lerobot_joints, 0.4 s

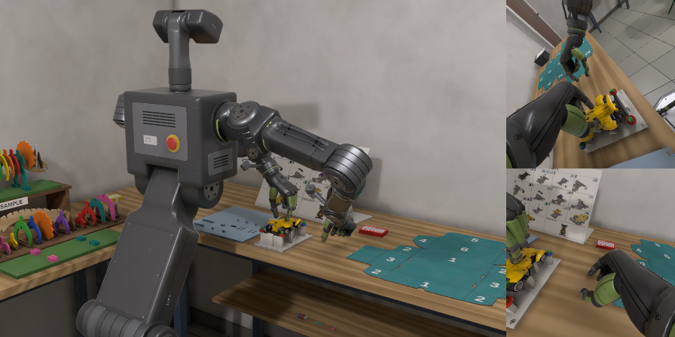R joints -49 76 2 121 -17 -12 114, 341 -309 47, 20 48 -86, 98 -13 15, 17, tips 15 24 124, 15 70 125, 7 44 74, -10 40 66, -21 39 60. L joints 67 10 -93 99 68 -50 -1, 332 -143 84, -1 1 -100, 1 100 1, 14, tips 15 -25 124, 15 -65 126, 6 -44 74, -10 -41 66, -22 -40 59. Torso joints 456. Base. Camera -1182 -1092 664, 80 56 -23, 57 -82 0
{"right_j1.pos": -49.1, "right_j2.pos": 75.5, "right_j3.pos": 2.4, "right_j4.pos": 121.2, "right_j5.pos": -16.5, "right_j6.pos": -12.0, "right_j7.pos": 114.0, "right_grip.pos": 18, "right_thumb_x.pos": 15.4, "right_thumb_y.pos": 24.3, "right_thumb_z.pos": 124.2, "right_index_x.pos": 15.2, "right_index_y.pos": 69.5, "right_index_z.pos": 125.2, "right_middle_x.pos": 6.6, "right_middle_y.pos": 43.6, "right_middle_z.pos": 74.0, "right_ring_x.pos": -9.7, "right_ring_y.pos": 39.7, "right_ring_z.pos": 66.4, "right_little_x.pos": -21.4, "right_little_y.pos": 39.3, "right_little_z.pos": 59.6, "left_j1.pos": 67.4, "left_j2.pos": 9.9, "left_j3.pos": -93.0, "left_j4.pos": 98.8, "left_j5.pos": 67.7, "left_j6.pos": -50.3, "left_j7.pos": -0.7, "left_grip.pos": 15, "left_thumb_x.pos": 15.3, "left_thumb_y.pos": -25.1, "left_thumb_z.pos": 124.4, "left_index_x.pos": 15.2, "left_index_y.pos": -64.9, "left_index_z.pos": 125.5, "left_middle_x.pos": 6.4, "left_middle_y.pos": -43.9, "left_middle_z.pos": 73.7, "left_ring_x.pos": -9.7, "left_ring_y.pos": -40.5, "left_ring_z.pos": 65.7, "left_little_x.pos": -21.6, "left_little_y.pos": -39.6, "left_little_z.pos": 59.1, "t1.pos": 456.3, "forward.pos": 0.0, "left.pos": 0.0, "turn_left.pos": 0.0}

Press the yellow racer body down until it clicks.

{"right_j1.pos": -49.1, "right_j2.pos": 75.5, "right_j3.pos": 2.4, "right_j4.pos": 121.2, "right_j5.pos": -16.5, "right_j6.pos": -12.0, "right_j7.pos": 114.0, "right_grip.pos": 18, "right_thumb_x.pos": 15.1, "right_thumb_y.pos": 23.8, "right_thumb_z.pos": 124.2, "right_index_x.pos": 15.1, "right_index_y.pos": 69.6, "right_index_z.pos": 125.3, "right_middle_x.pos": 6.5, "right_middle_y.pos": 42.8, "right_middle_z.pos": 73.3, "right_ring_x.pos": -9.7, "right_ring_y.pos": 39.7, "right_ring_z.pos": 66.4, "right_little_x.pos": -21.4, "right_little_y.pos": 39.3, "right_little_z.pos": 58.9, "left_j1.pos": 67.5, "left_j2.pos": 10.1, "left_j3.pos": -93.1, "left_j4.pos": 99.9, "left_j5.pos": 66.3, "left_j6.pos": -50.3, "left_j7.pos": 0.3, "left_grip.pos": 4, "left_thumb_x.pos": 15.4, "left_thumb_y.pos": -32.5, "left_thumb_z.pos": 124.5, "left_index_x.pos": 16.5, "left_index_y.pos": -56.9, "left_index_z.pos": 125.6, "left_middle_x.pos": 6.3, "left_middle_y.pos": -44.0, "left_middle_z.pos": 73.7, "left_ring_x.pos": -9.7, "left_ring_y.pos": -40.4, "left_ring_z.pos": 65.3, "left_little_x.pos": -21.4, "left_little_y.pos": -39.6, "left_little_z.pos": 58.8, "t1.pos": 456.3, "forward.pos": 0.1, "left.pos": 0.0, "turn_left.pos": 0.0}
